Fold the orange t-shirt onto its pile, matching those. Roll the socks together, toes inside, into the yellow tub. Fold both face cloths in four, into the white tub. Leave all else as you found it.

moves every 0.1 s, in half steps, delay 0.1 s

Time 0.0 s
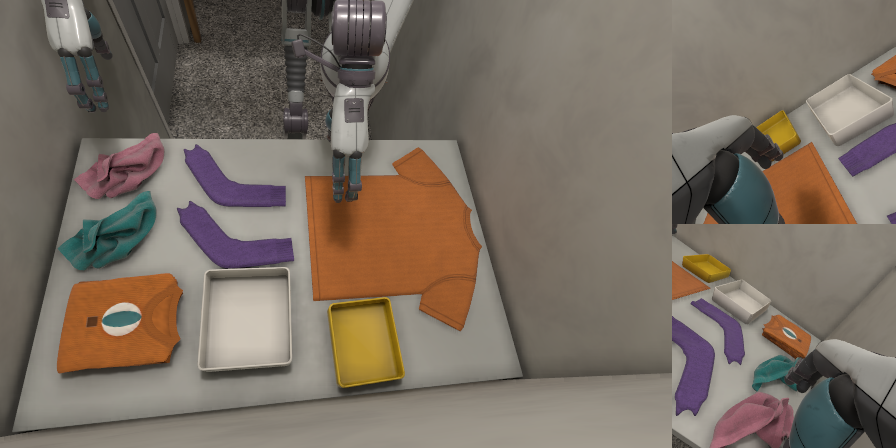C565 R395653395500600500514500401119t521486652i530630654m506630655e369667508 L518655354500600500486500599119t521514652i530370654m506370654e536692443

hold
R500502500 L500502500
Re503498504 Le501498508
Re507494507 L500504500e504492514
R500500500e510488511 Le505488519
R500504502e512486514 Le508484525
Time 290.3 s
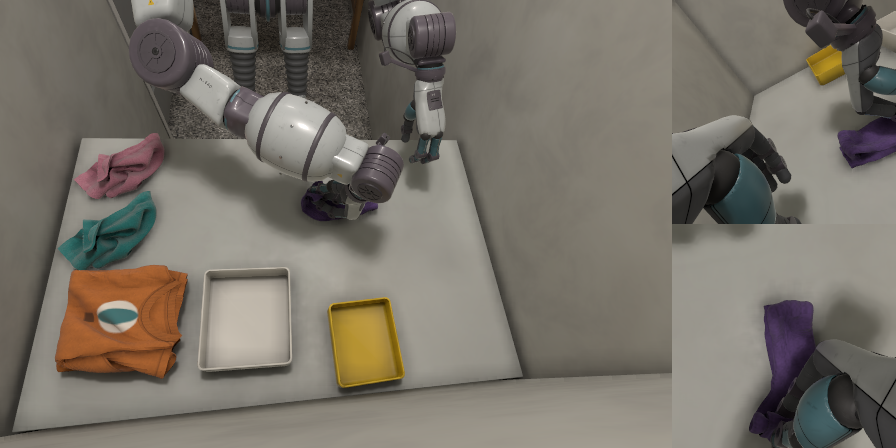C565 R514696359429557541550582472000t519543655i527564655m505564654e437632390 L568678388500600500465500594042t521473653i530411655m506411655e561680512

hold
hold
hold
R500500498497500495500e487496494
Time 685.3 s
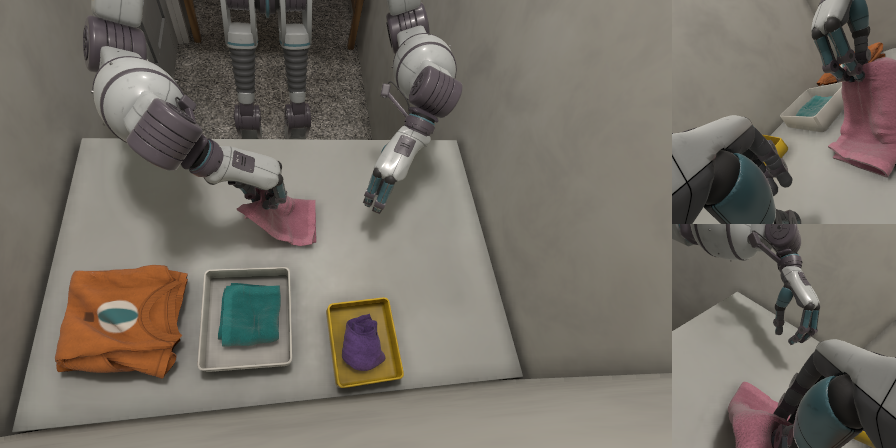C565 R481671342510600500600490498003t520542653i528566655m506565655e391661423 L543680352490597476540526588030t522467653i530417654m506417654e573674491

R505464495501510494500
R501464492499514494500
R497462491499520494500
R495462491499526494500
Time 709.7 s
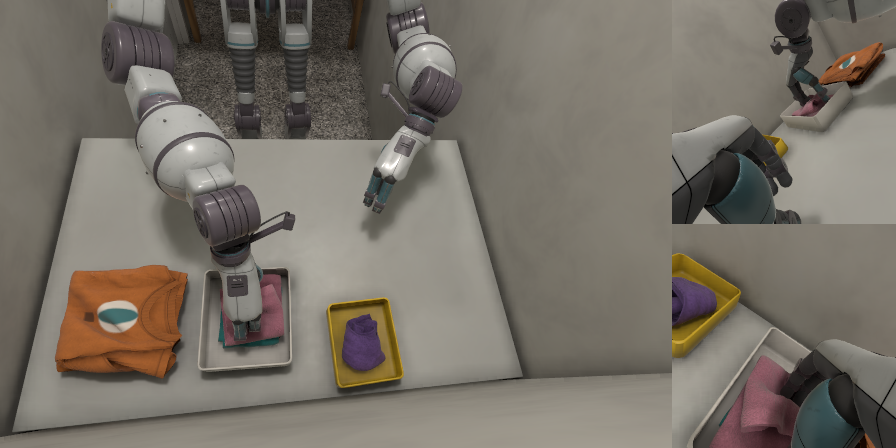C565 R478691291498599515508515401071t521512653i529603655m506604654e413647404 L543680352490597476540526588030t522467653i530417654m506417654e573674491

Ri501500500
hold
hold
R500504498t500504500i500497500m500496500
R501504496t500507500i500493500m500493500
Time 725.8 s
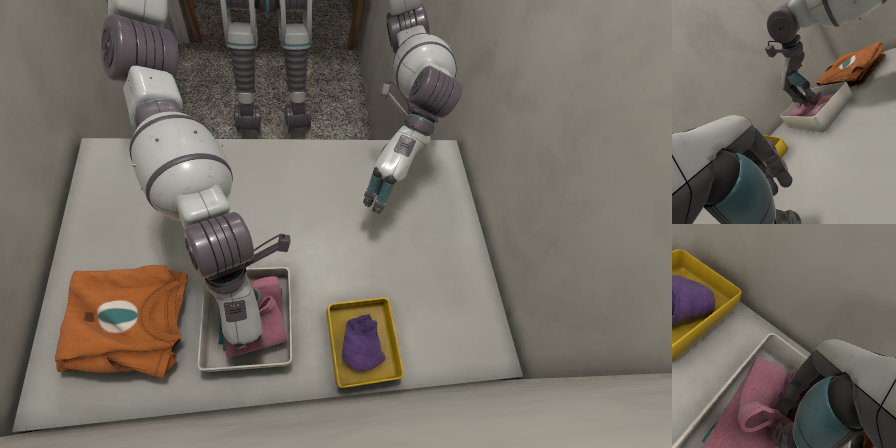C565 R478692283497598522515522404001t523548651i530570653m506570652e419637396 L543680352490597476540526588030t522467653i530417654m506417654e573674491

R500502498t502518493i499486495m500495498
Rt502519493m500495498
Ri500485495m500495498
hold
Rt502520492m501494498
Ri499485494
Rt502521492
hold
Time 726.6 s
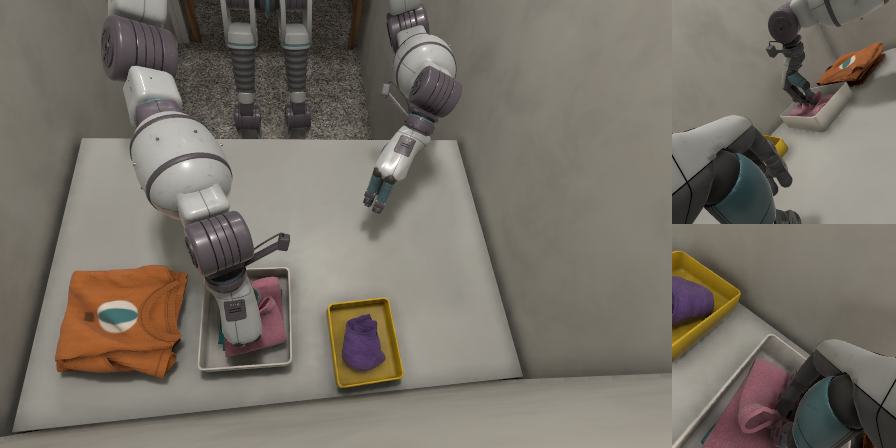C565 R478692283497598521515521403000t522548651i530569654m506567652e418638397 L543680352490597476540526588030t522467653i530417654m506417654e573674491

Ri499484494
R500500500m500494498
R500492498498500500500
R501484496494500499500t502522492
R501478494494500499500
R501476494494502499500t502523491i500483493
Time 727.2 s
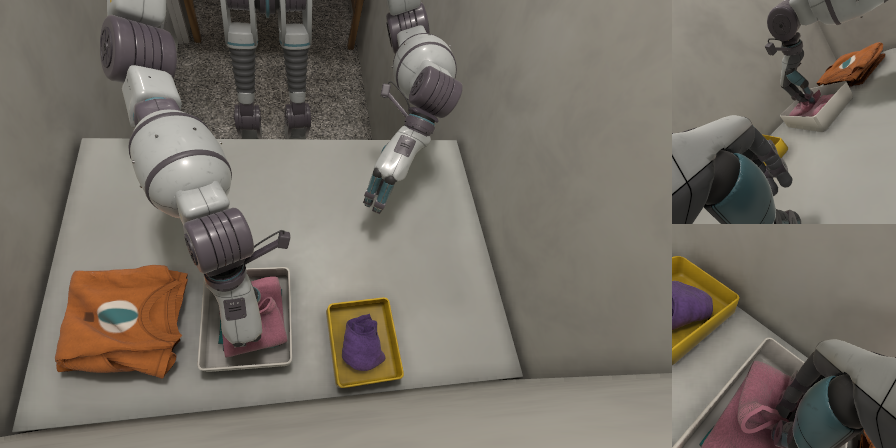C565 R479690283497598518515518403000t522548652i529569654m506567653e418638397 L543680352490597476540526588030t522467653i530417654m506417654e573674491

R499474492494502499500m500494497
R501478494494500499500
hold
R500496500
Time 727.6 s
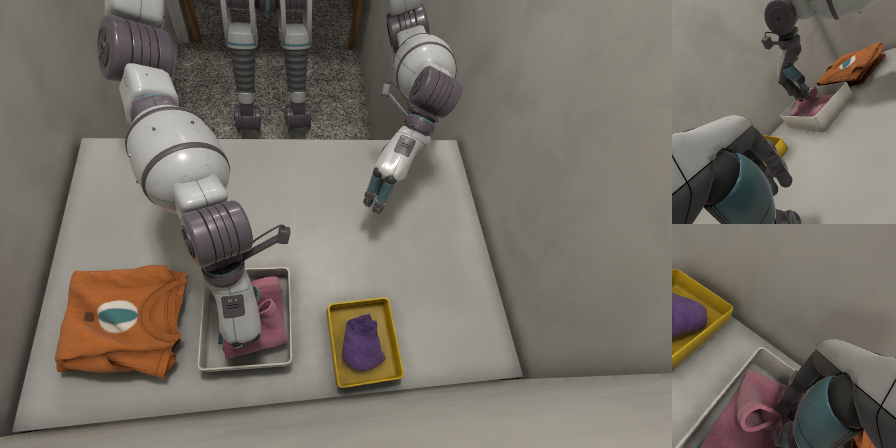C565 R479685281498599514514514402000t522548652i529569654m506567653e416638397 L543680352490597476540526588030t522467653i530417654m506417654e573674491

hold
hold
R502490500498500500500
R502482500496500499500e488500498
R502476502494500499500e486500500
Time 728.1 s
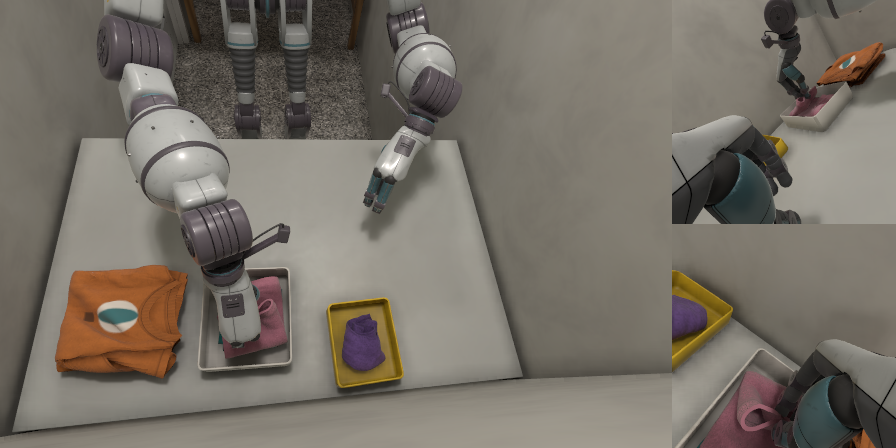C565 R479685281498599514514514402000t522548652i529569654m505567653e416638397 L543680352490597476540526588030t522467653i530417654m506417654e573674491

R501476504494502499500e488504502
R503474507494502499500
R503476509494502499500
R502480512492502499500
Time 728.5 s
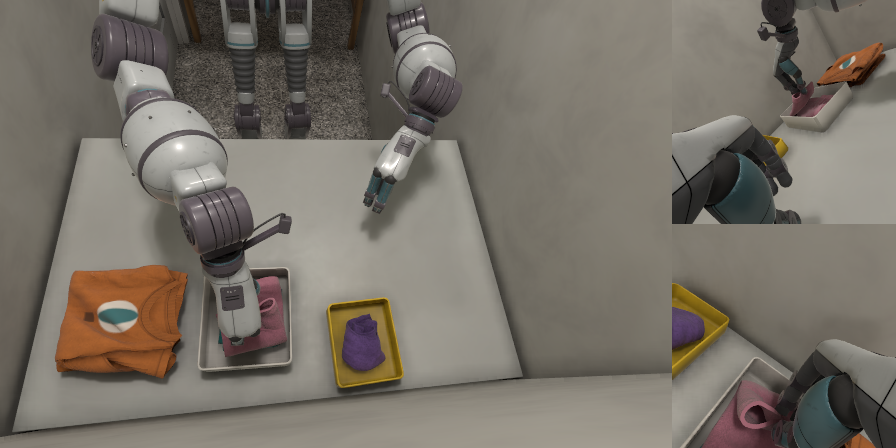C565 R479679282499600509514510401000t522548652i529569654m505567653e413639397 L543680352490597476540526588030t522467653i530417654m506417654e573674491

R502484514490502499500
R500498524486502500500
R499504530482504499500
R498514538480504497500
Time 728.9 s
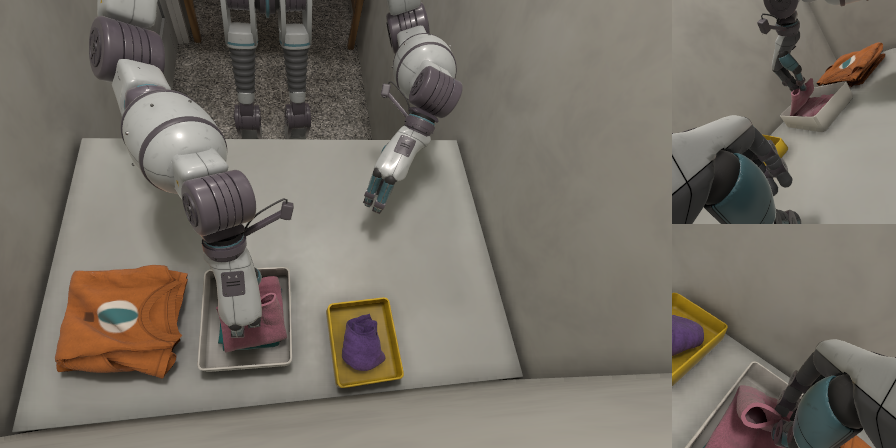C565 R479676285500600502512502401000t522548652i529569654m505567653e409643401 L543680352490597476540526588030t522467653i530417654m506417654e573674491

R498516540480504497500
R499520536484502498500
R497522530486500498500
R496522524488500498500
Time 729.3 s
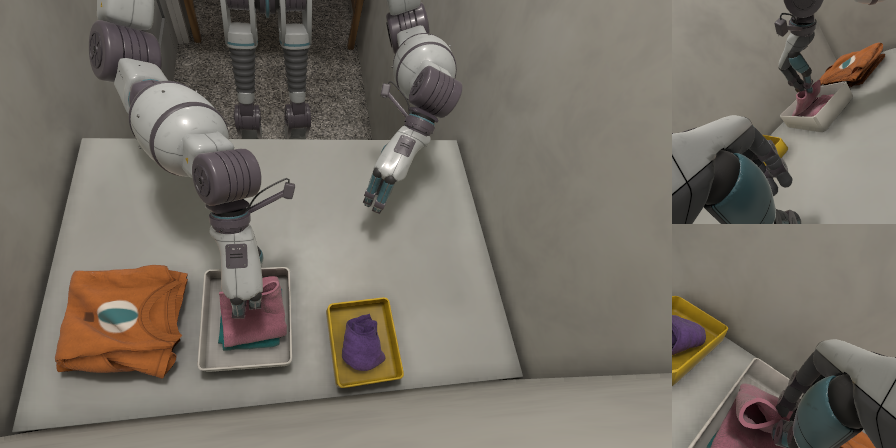C565 R479678291501599490510490401000t522549652i529569654m505567653e403652411 L543680352490597476540526588030t522467653i530417654m506417654e573674491

R499524520490500500500
R500520516492500501500
R500518512494500499500
R499518510496500499500
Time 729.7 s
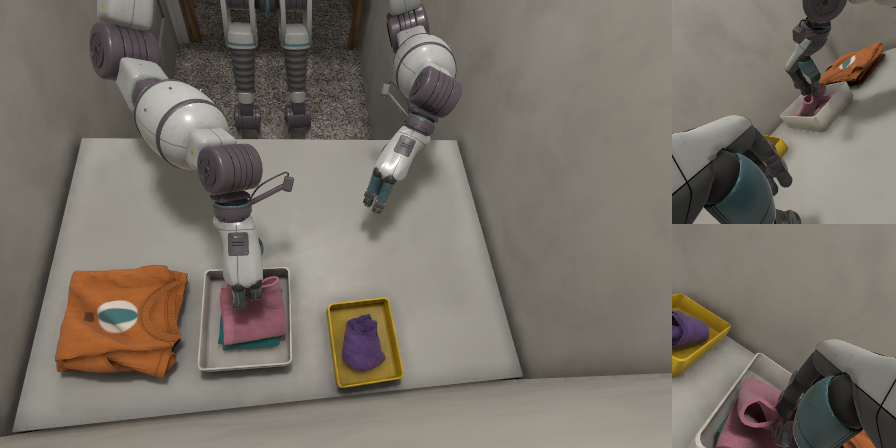C565 R479683296502598481509481402000t522549652i529569654m505567653e400657417 L543680352490597476540526588030t522467653i530417654m506417654e573674491

R499514508496500499500
R499510506496500499500
hold
hold
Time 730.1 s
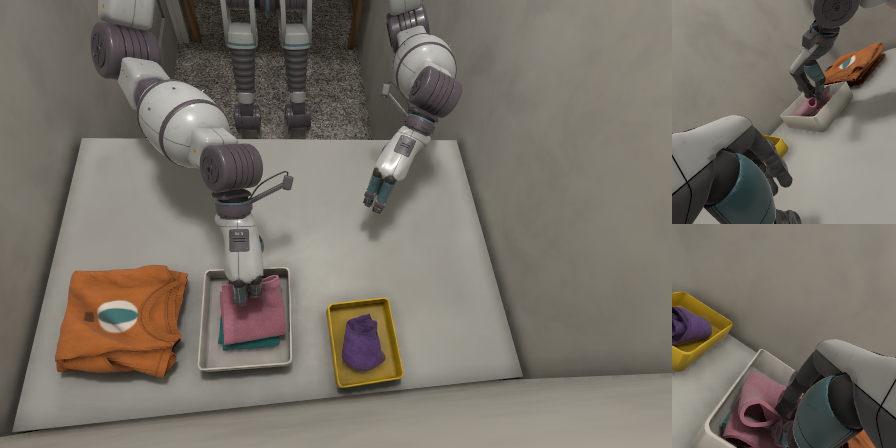C565 R479686297502598478509478403000t522549652i529569654m505567653e399660420 L543680352490597476540526588030t522467653i530417654m506417654e573674491

hold
hold
R500504500
R500510502500502500500
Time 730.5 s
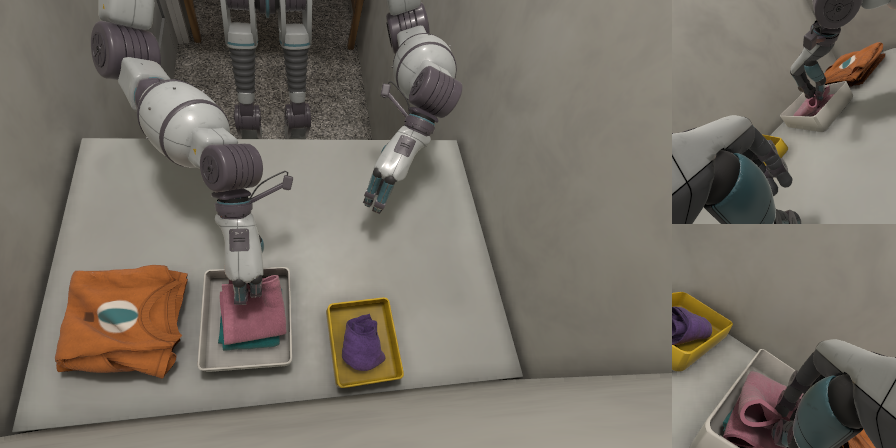C565 R479686297502597478509478403000t522549652i529569654m505567653e399660420 L543680352490597476540526588030t522467653i530417654m506417654e573674491

R499514504
R499512504500502500500
R500506502500502500500
hold
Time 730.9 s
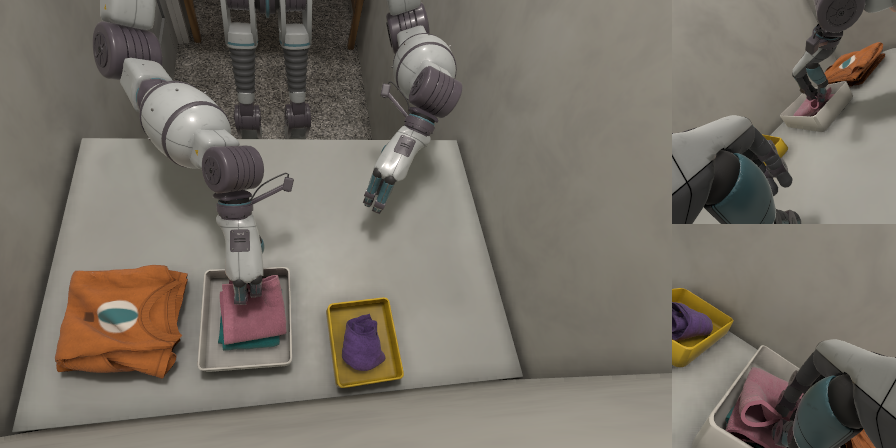C565 R478688298502597478508478403000t522549652i529569654m505567653e399661421 L543680352490597476540526588030t522467653i530417654m506417654e573674491

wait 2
Rt502519493i500485494m501495498
R500500500t501507497i500495497m501503499
Rt500492501i500507500m500510501
Rt499487501i500510500m500512501
Rt499486502i500510501m500510502
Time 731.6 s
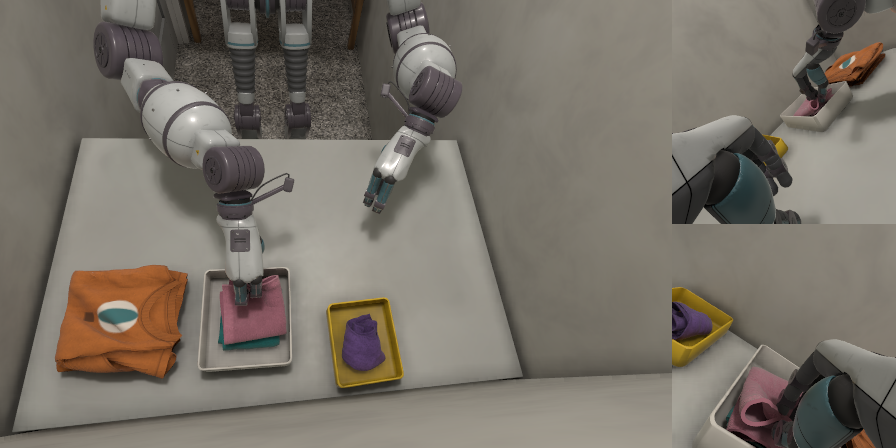C565 R478688298502597478507478403003t522548651i530571654m506571653e399661421 L543680352490597476540526588030t522467653i530417654m506417654e573674491

Rt500492501
Rt500498500i500502500m500501500
hold
R500498498i500499500
hold
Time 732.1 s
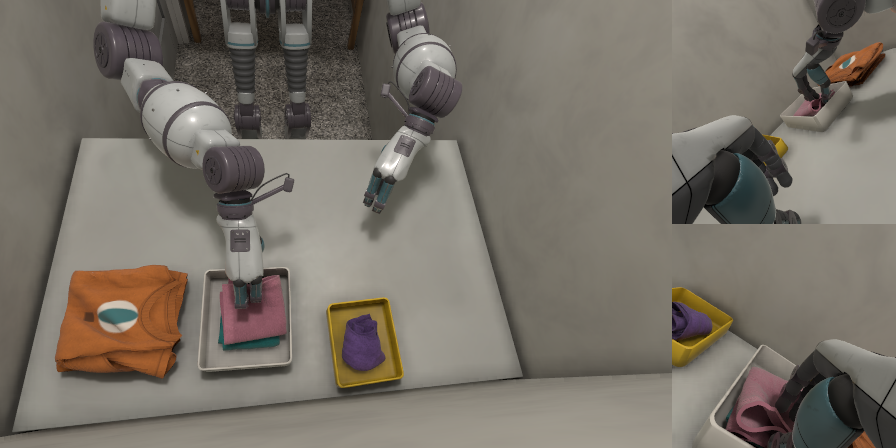C565 R478688298502597478507478403025t521536653i530581655m506580655e399661421 L543680352490597476540526588030t522467653i530417654m506417654e573674491

R500498498
hold
R500498498
hold
R500498498
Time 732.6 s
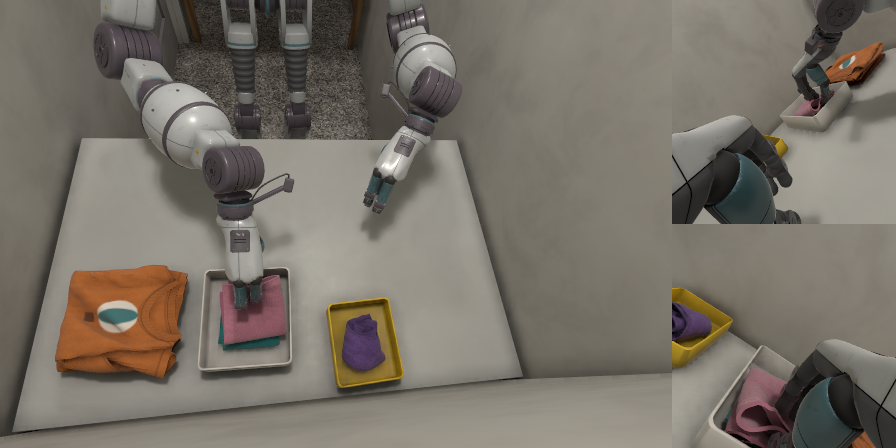C565 R478688297502597478507478403024t521536653i530580655m506580654e399660421 L543680352490597476540526588030t522467653i530417654m506417654e573674491

R500498498
hold
R500498498
Re495494495
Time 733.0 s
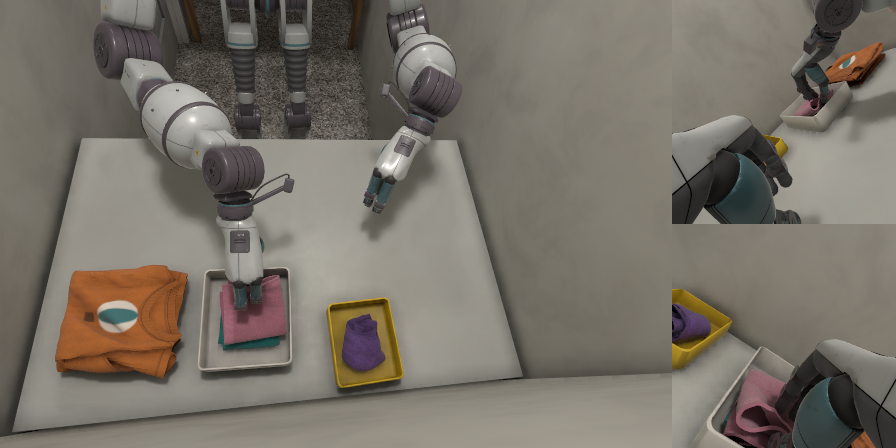C565 R478688297502597478507478403024t521536653i530580655m506580654e400660420 L543680352490597476540526588030t522467653i530417654m506417654e573674491

hold
hold
hold
hold
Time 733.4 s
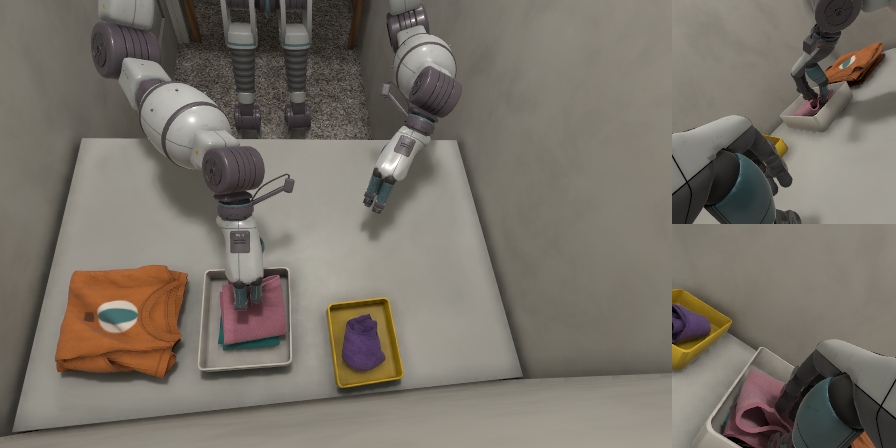C565 R479688297502597478507478403024t521536653i530580655m506580654e399659420 L543680352490597476540526588030t522467653i530417654m506417654e573674491

hold
R500492500
R500486502502500500500
R497480504504500501500
R497480504
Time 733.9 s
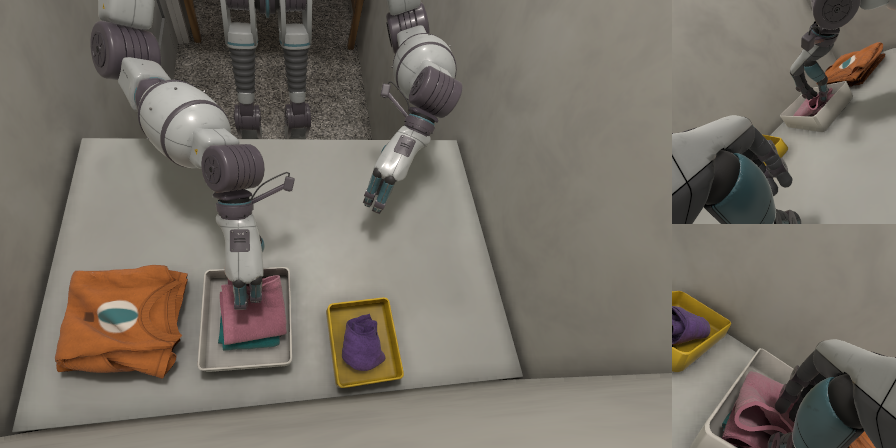C565 R479686297502598478507478403024t521536653i530580655m506580654e399659419 L543680352490597476540526588030t522467653i530417654m506417654e573674491

R497476504504500501500
R500472502506500501500
R496468499506500503500
R494470499505500505500
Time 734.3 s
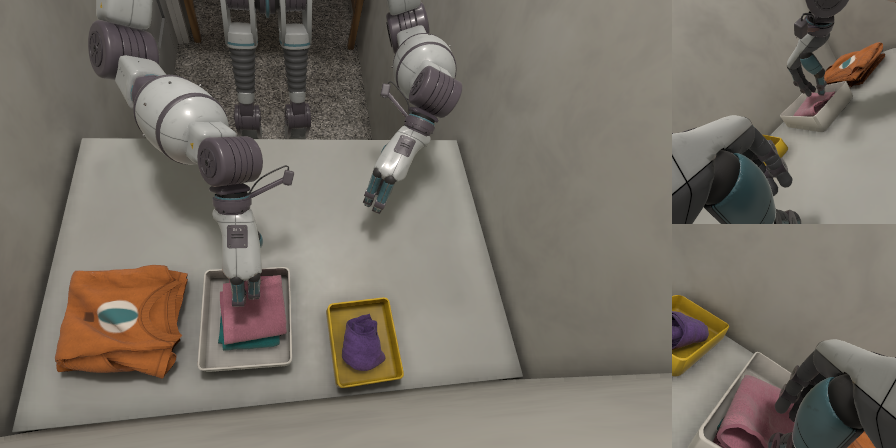C565 R478681298501598481508481402024t521536653i530580655m506580654e399658418 L543680352490597476540526588030t522467653i530417654m506417654e573674491

R490470497503500507500
R485470494503500509500
R479474491503500509500
R477478489503500509500
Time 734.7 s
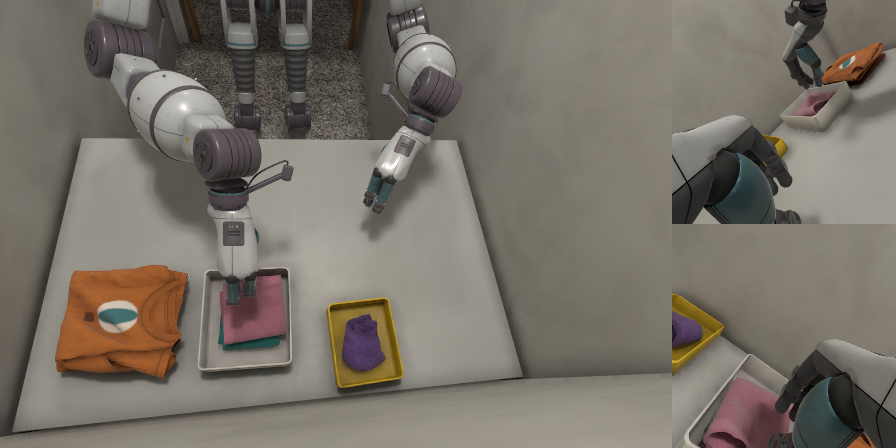C565 R476675297497599483508484402024t521536653i530580655m506580654e399655414 L543680352490597476540526588030t522467653i530417654m506417654e573674491

R479482491
R481486491501500504500
R483488491501502504500
R487492492501502504500
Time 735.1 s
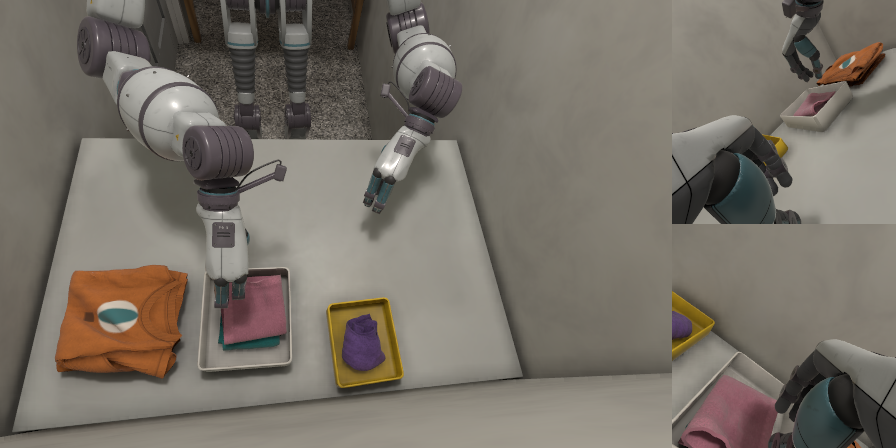C565 R471671295492599485509486401024t521536653i530580655m506580654e397652412 L543680352490597476540526588030t522467653i530417654m506417654e573674491

R493496495
hold
hold
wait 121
R508500499
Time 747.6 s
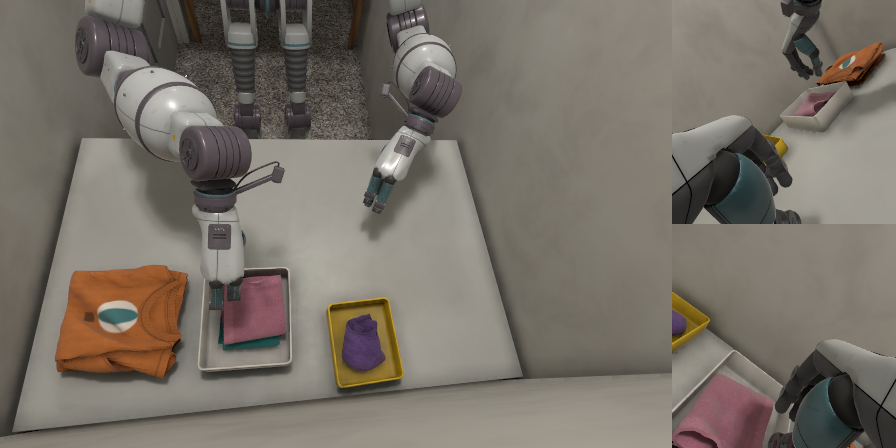C565 R469670294491599485509486401024t521536653i530580655m506580654e397651411 L543680352490597476540526588030t522467653i530417654m506417654e573674491

R516502498503498496500
R526504500503498494500
R528506500503500494500
R533508499503500492500e517498494
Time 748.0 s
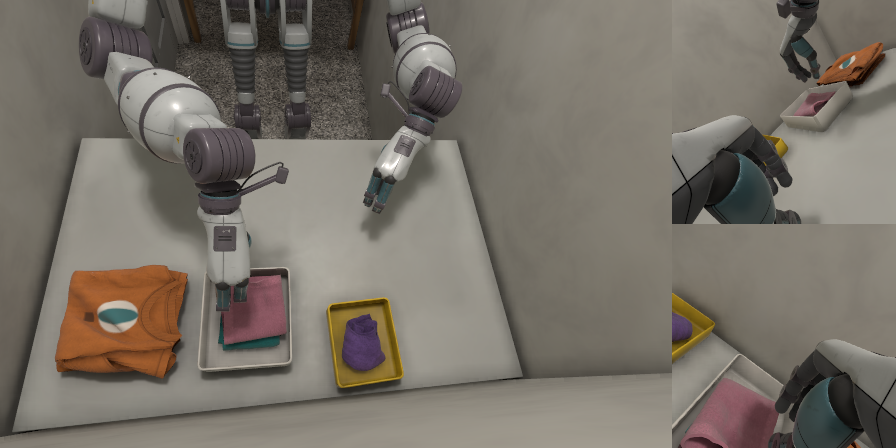C565 R473671294494599487509487401024t521536653i530580655m506580654e399651410 L543680352490597476540526588030t522467653i530417654m506417654e573674491

R533510497503500492500
R535514497505500491500
R536520499506498489500
R535522499506498487500
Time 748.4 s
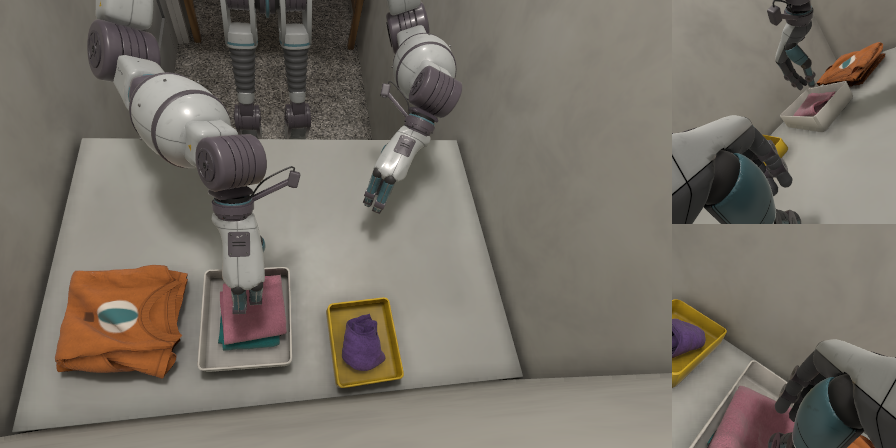C565 R479673294498599490508490401024t521536653i530580655m506580654e403651409 L543680352490597476540526588030t522467653i530417654m506417654e573674491

R531526499506498487500
R524526500506500487500
R514530500506500489500
R508532501503500492500
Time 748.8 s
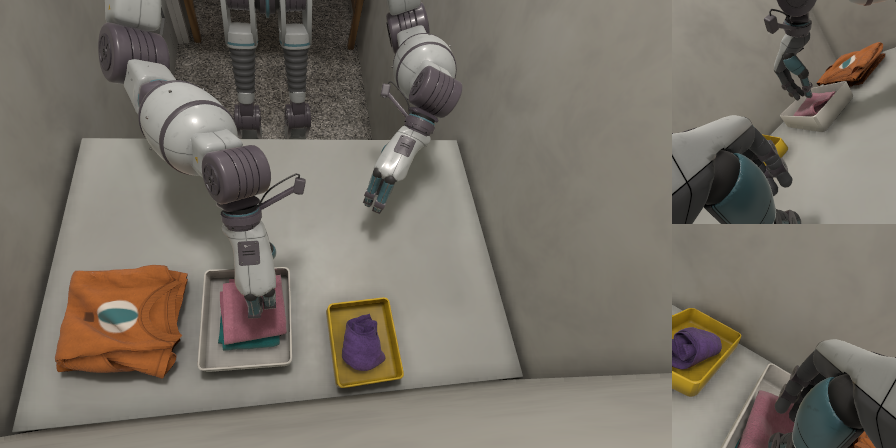C565 R487678294508600495508494401024t521536653i530580655m506580654e408652410 L543680352490597476540526588030t522467653i530417654m506417654e573674491

R504532501
R502532500
R502530500
R500530500
